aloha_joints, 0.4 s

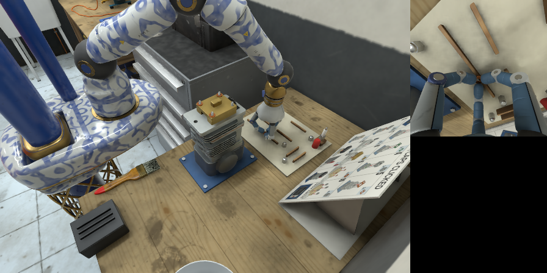R joints 46 53 12 87 -15 41 35, 473 -324 17, 0 1 -100, 46 -89 -1, 11, tips 0 -13 132, 12 6 133, -12 7 132. Torso joints 577. Base. Camera -11 -678 622, 36 58 -73, 82 -57 -4
[0.810, 0.933, 0.213, 1.521, -0.256, 0.721, 0.606, 0.08, 0.000, -0.013, 0.132, 0.012, 0.006, 0.133, -0.012, 0.007, 0.132, 0.577, 0.000, 0.000, 0.000]

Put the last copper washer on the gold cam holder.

[0.815, 0.891, 0.219, 1.530, -0.245, 0.755, 0.599, 0.00, 0.000, -0.010, 0.130, 0.007, 0.004, 0.130, -0.008, 0.005, 0.130, 0.577, 0.000, 0.000, 0.000]
